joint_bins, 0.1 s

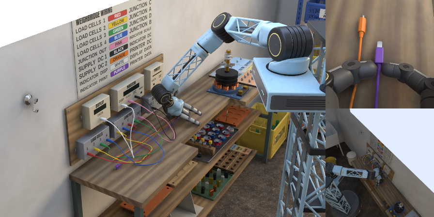R joints 71 96 43 83 65 -80 53, 452 -565 815, -41 -54 -74, -87 47 14, 5, tips 0 -16 159, 30 100 175, 0 12 161, -30 111 168. Torso joints 800. Base. Camera 536 1766 2041, 1 -89 -45, -100 -1 1

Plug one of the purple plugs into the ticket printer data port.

130 124 128 134 129 127 129 0 128 128 128 128 128 128 128 128 128 128 128 128 128 128 128 128
